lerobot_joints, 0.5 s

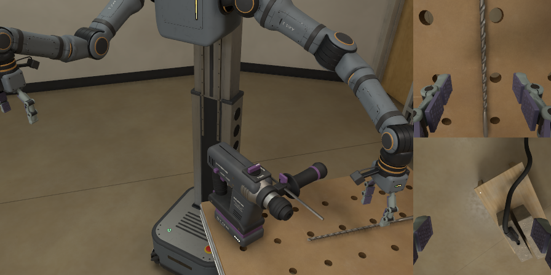R joints 56 0 59 0 -116 0, 641 -215 241, 0 0 -100, 0 100 0, 106. L joints -2 70 47 76 -75 93, 313 723 72, 0 0 -100, -71 -70 0, 71. Torso joints 877. Camera 1157 708 802, -71 -42 -57, -51 86 0
{"right_j1.pos": 56.2, "right_j2.pos": 0.1, "right_j3.pos": 59.4, "right_j4.pos": 0.0, "right_j5.pos": -115.6, "right_j6.pos": -0.1, "right_grip.pos": 100, "left_j1.pos": -1.9, "left_j2.pos": 69.5, "left_j3.pos": 47.1, "left_j4.pos": 76.2, "left_j5.pos": -74.6, "left_j6.pos": 93.1, "left_grip.pos": 67, "t1.pos": 876.6}

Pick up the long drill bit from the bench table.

{"right_j1.pos": 56.2, "right_j2.pos": 0.1, "right_j3.pos": 59.4, "right_j4.pos": 0.0, "right_j5.pos": -115.6, "right_j6.pos": -0.1, "right_grip.pos": 100, "left_j1.pos": 1.9, "left_j2.pos": 65.5, "left_j3.pos": 43.5, "left_j4.pos": 71.4, "left_j5.pos": -73.7, "left_j6.pos": 90.9, "left_grip.pos": 30, "t1.pos": 876.6}
